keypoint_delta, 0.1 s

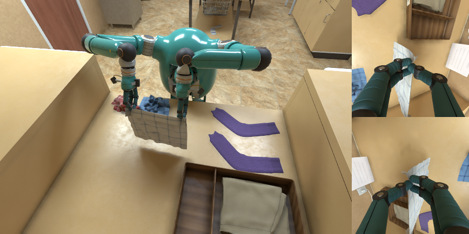R -230 589 556, -9 91 -41, 19 42 89, 0, tips 0 -4 142, 12 6 144, -12 6 145. L -6 589 498, -10 91 -41, -19 -42 -89, 0, tips 0 3 142, 12 -5 146, -12 -4 145. Base. Camera 878, -4 77 64, 100 5 0

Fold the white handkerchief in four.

R494505472500500499500500499t500515492i500487494m500487494 L494506473499496494500500502t500485491i500515493m500513494
